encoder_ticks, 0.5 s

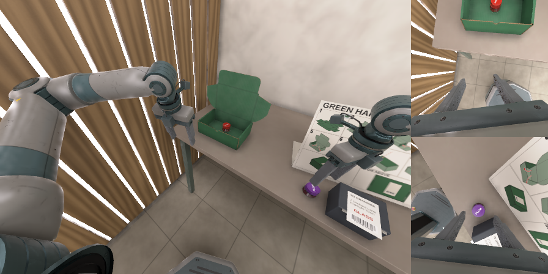R joints 103 64 -97 126 -83 90 -146, 477 -323 104, 2 1 -100, 48 -88 0, 78. L joints 95 48 -81 129 90 -94 71, 516 201 145, 21 -3 -98, -17 -99 0, 78. Torso joints 595. Base. Head 13 42. Camera 136 18 527, 72 17 -67, 23 -97 0
3223,2771,944,3487,1100,3066,387,78,3134,2591,1131,3511,3067,974,2855,78,595,0,0,2048,2197,2526

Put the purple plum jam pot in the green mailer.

3135,2771,915,3499,1004,3004,401,78,3134,2592,1131,3511,3067,975,2855,78,596,0,0,2048,2197,2526
